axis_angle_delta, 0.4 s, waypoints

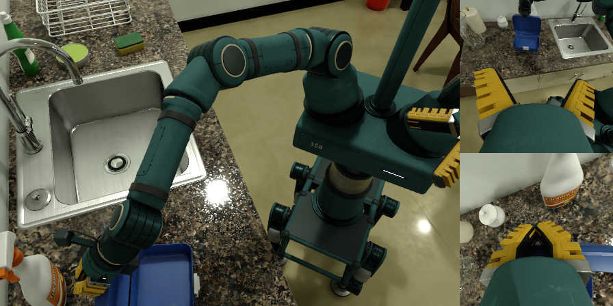R 789 -390 182, 47 -44 -76, -79 -60 -14, 0. L 405 67 409, 43 -72 -54, -88 -47 -6, 87. Camera 891 -36 915, -54 -27 -80, -45 89 0

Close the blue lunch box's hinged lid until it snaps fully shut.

right position: -3.9 5.8 0.3; rotation: 0.29 0.89 -0.36 2.5; gripper: 0.0
left position: 0.0 0.0 0.0; gripper: 8.7
